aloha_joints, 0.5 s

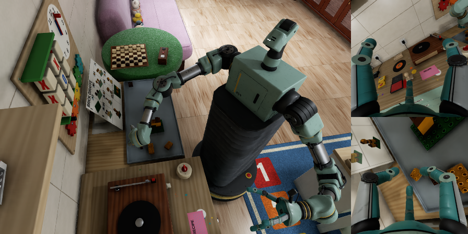R joints 78 17 -104 55 105 -119 0, 602 -301 93, -8 -59 -80, 8 80 -60, 52, tips 0 -34 147, 29 17 147, -29 17 146. L joints -17 45 39 122 -91 55 -141, 449 379 348, 84 -53 -7, -53 -85 3, 142, tips 0 82 147, 71 -41 147, -71 -41 147. Torso joints 369. Base. Camera 802 335 1138, -36 -47 -80, -82 57 3
[-0.288, 0.780, 0.673, 2.131, -1.593, 0.952, -2.465, 1.00, 0.000, 0.082, 0.147, 0.071, -0.041, 0.147, -0.071, -0.041, 0.147, 1.354, 0.296, -1.809, 0.958, 1.840, -2.085, -0.006, 0.36, 0.000, -0.034, 0.147, 0.029, 0.017, 0.147, -0.029, 0.017, 0.146, 0.369, 0.000, 0.000, 0.000]

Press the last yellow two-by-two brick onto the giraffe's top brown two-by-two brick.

[-0.288, 0.780, 0.673, 2.131, -1.593, 0.952, -2.466, 1.00, 0.000, 0.082, 0.147, 0.071, -0.041, 0.147, -0.071, -0.041, 0.147, 1.297, 0.249, -1.780, 0.846, 1.724, -1.984, -0.128, 0.36, 0.000, -0.033, 0.147, 0.029, 0.017, 0.147, -0.029, 0.017, 0.146, 0.369, 0.000, 0.000, 0.000]
